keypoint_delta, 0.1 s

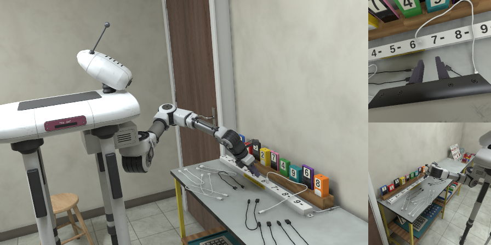R 265 706 1632, 47 86 20, 38 0 -92, 30. Base. Camera 822, -2 26 97, 100 10 0

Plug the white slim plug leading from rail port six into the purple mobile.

R527481472439527474440527475 B500500500
